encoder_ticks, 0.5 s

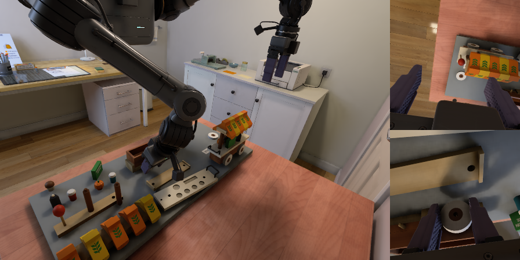R joints 84 13 -123 63 -76 35 -41, 443 -162 56, -51 2 -86, -4 -100 0, 41. L joints 120 22 -129 71 -74 34 135, 604 238 332, 0 0 -100, 0 -100 0, 94. Torso joints 625. Base. Camera 839 -454 486, -54 67 -51, 74 66 9
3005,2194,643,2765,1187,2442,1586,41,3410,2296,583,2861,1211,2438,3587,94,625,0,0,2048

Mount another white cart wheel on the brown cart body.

2998,2223,657,2823,1205,2409,1624,31,3409,2298,583,2866,1212,2436,3589,94,625,0,0,2048
